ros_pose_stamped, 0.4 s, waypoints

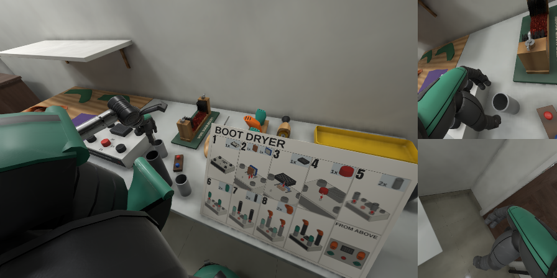R 437 -396 235, -1 1 -100, 82 -57 -1, 68, tips 15 5 124, 23 88 126, 6 88 125, -10 40 66, -21 39 60. L 261 595 116, 1 0 -100, -50 -87 0, 62, tips 15 -8 124, 24 -85 125, 7 -85 125, -10 -40 66, -21 -39 60. Base. Head 46 38. Camera 117 62 534, 46 57 -68, 71 -69 -10
right_pose: {position: {x: 0.4374, y: -0.3964, z: 0.2346}, orientation: {x: -0.887, y: -0.461, z: 0.001, w: 0.004}}
right_gripper: {position: 0.0684}
right_thumb: {thumb_x: 0.0146, thumb_y: 0.0047, thumb_z: 0.1243}
right_index: {index_x: 0.0232, index_y: 0.0884, index_z: 0.1258}
right_middle: {middle_x: 0.0064, middle_y: 0.0879, middle_z: 0.1252}
right_ring: {ring_x: -0.0100, ring_y: 0.0402, ring_z: 0.0662}
right_little: {little_x: -0.0210, little_y: 0.0391, little_z: 0.0600}
left_pose: {position: {x: 0.2615, y: 0.5947, z: 0.1165}, orientation: {x: 0.966, y: -0.257, z: 0.003, w: 0.001}}
left_gripper: {position: 0.0619}
left_thumb: {thumb_x: 0.0150, thumb_y: -0.0084, thumb_z: 0.1241}
left_index: {index_x: 0.0239, index_y: -0.0852, index_z: 0.1253}
left_middle: {middle_x: 0.0066, middle_y: -0.0854, middle_z: 0.1254}
left_ring: {ring_x: -0.0100, ring_y: -0.0404, ring_z: 0.0660}
left_little: {little_x: -0.0214, little_y: -0.0388, little_z: 0.0597}
base: {forward: 0.0000, left: 0.0000, turn_left: 0.000}
head: {pan: 0.803, tilt: 0.665}

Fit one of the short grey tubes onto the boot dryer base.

right_pose: {position: {x: 0.4373, y: -0.3966, z: 0.2344}, orientation: {x: -0.887, y: -0.461, z: 0.001, w: 0.004}}
right_thumb: {thumb_x: 0.0146, thumb_y: 0.0050, thumb_z: 0.1243}
right_index: {index_x: 0.0232, index_y: 0.0886, index_z: 0.1258}
right_ring: {ring_x: -0.0101, ring_y: 0.0402, ring_z: 0.0663}
right_little: {little_x: -0.0207, little_y: 0.0391, little_z: 0.0601}
left_pose: {position: {x: 0.2644, y: 0.5921, z: 0.1055}, orientation: {x: 0.967, y: -0.253, z: 0.001, w: 0.005}}
left_gripper: {position: 0.0577}
left_thumb: {thumb_x: 0.0150, thumb_y: -0.0124, thumb_z: 0.1241}
left_index: {index_x: 0.0239, index_y: -0.0822, index_z: 0.1253}
left_middle: {middle_x: 0.0066, middle_y: -0.0824, middle_z: 0.1254}
left_ring: {ring_x: -0.0100, ring_y: -0.0404, ring_z: 0.0662}
left_little: {little_x: -0.0208, little_y: -0.0388, little_z: 0.0592}
head: {pan: 0.802, tilt: 0.664}
